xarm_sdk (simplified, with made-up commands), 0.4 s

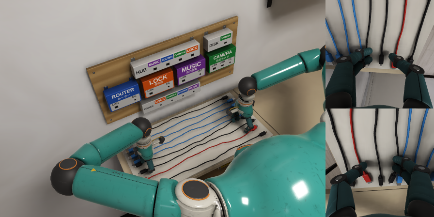R 421 -199 27, 4 -1 -100, 100 1 4, 58, tips 0 -38 145, 12 37 147, -12 37 147. L 425 250 43, 5 4 -100, -100 1 -5, 37, tips 0 30 146, 12 -24 147, -12 -25 147. Base. Camera -198 363 980, 66 -23 -71, -42 -90 -11
right.set_servo_cartesian([420.9, -198.6, 27.1, 177.6, 0.7, 90.4])
right.set_gripper_position(390)
right.move_thumb(0.0, -38.0, 145.4)
right.move_index(11.5, 37.0, 146.6)
right.move_middle(-11.5, 36.9, 146.6)
left.set_servo_cartesian([425.0, 250.5, 43.4, -177.4, 2.2, -90.4])
left.set_gripper_position(250)
left.move_thumb(0.0, 29.7, 146.3)
left.move_index(11.5, -24.4, 146.7)
left.move_middle(-11.5, -24.6, 146.7)
base.move(0.0, 0.0, 0.0)

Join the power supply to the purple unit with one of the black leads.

right.set_servo_cartesian([420.9, -198.6, 26.9, 177.6, 0.7, 90.4])
right.set_gripper_position(394)
right.move_index(11.5, 37.3, 146.6)
right.move_middle(-11.5, 37.3, 146.6)
left.set_servo_cartesian([420.9, 262.6, 53.8, -177.5, 5.4, -90.4])
left.set_gripper_position(224)
left.move_thumb(0.0, 25.6, 145.2)
left.move_index(11.5, -24.5, 146.6)
left.move_middle(-11.5, -24.8, 146.7)
base.move(0.0, 0.1, 0.0)
